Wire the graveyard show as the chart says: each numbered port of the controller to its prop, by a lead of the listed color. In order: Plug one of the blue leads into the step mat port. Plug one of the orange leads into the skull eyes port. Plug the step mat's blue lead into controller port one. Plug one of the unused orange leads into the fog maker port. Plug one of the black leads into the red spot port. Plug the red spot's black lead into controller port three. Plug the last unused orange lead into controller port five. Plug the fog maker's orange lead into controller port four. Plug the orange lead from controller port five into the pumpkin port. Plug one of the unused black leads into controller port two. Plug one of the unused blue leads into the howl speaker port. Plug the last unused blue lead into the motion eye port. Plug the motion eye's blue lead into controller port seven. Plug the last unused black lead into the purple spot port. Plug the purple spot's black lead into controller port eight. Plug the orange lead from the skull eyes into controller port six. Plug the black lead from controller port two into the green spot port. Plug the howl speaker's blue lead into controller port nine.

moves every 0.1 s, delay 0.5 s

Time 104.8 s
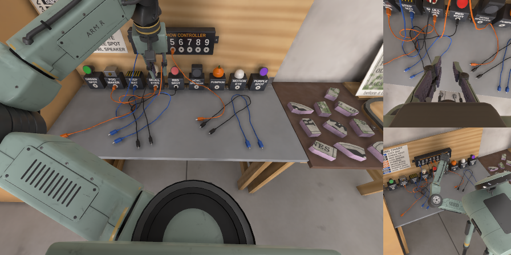C553 R474576365494596526597500523026e424545284 E501553

R525521497501456499500e521507533
R527524498501458500500e523503529
R532527497500460500500e525501528
R537533496500472500500e524508528
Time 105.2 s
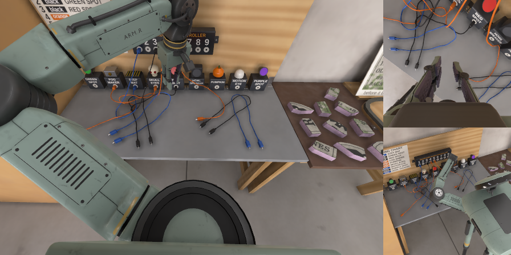C553 R485585364480596517567501574026e433537293 E501553

R541539496501485499500e523513527
R535540497501494499500e519516523
R524534498e513515517
R512525499e506512510
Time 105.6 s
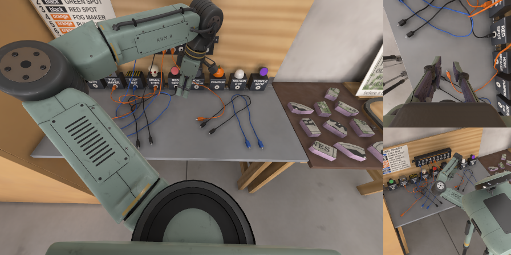C553 R496595363474596502509500600026e443539307 E501553

R504516500
R501508500
hold
R500500500
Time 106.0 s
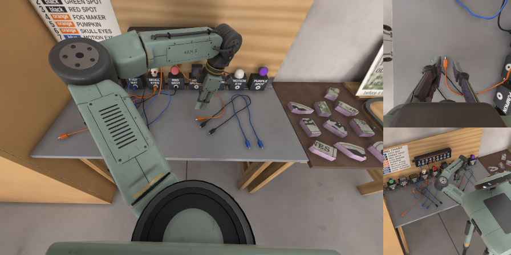C553 R511612361474596497488500599026e451545317 E501553

hold
E502498
E515489
E532475
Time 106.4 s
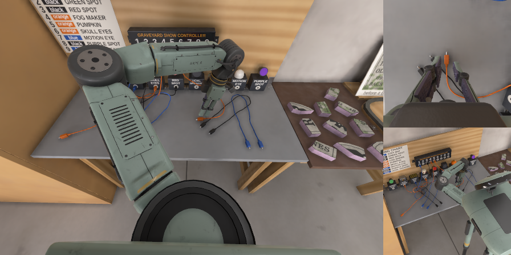C553 R514618361474597497488500599026e452548318 E501553

E542467
E534474
hold
hold
hold
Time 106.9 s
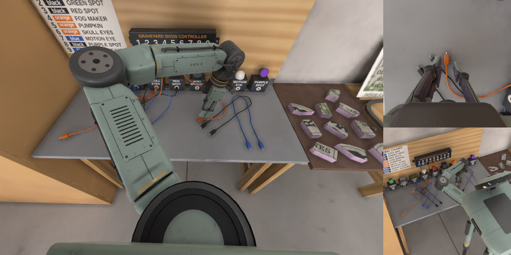C552 R518618360474597498492500600026e454548319 E503552

hold
hold
hold
hold
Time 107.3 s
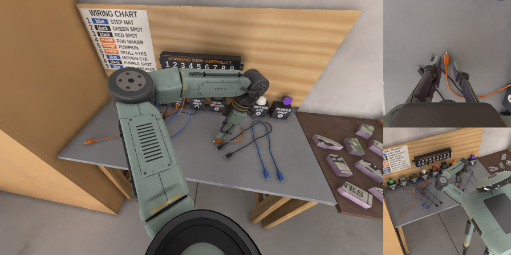C546 R535621356474597501505500600026e467550323 E511546

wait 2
R503501500500500499495
R507504499500500497500
R512507498499501493500
R517510497499501489500
R519514497499501486500
R518516497499501485500
R511515499499501489500
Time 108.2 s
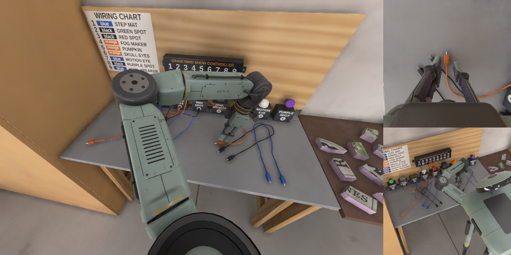C546 R537621355476597502506500600024e467551324 E511546

R505515499e494509499
R501512499500500498500
R500506500
hold
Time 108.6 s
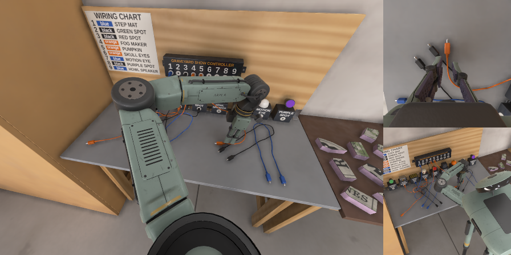C546 R544626354492600500507500600021e463559324 E511546

R499501500
R494501500
R489501501
R487500501
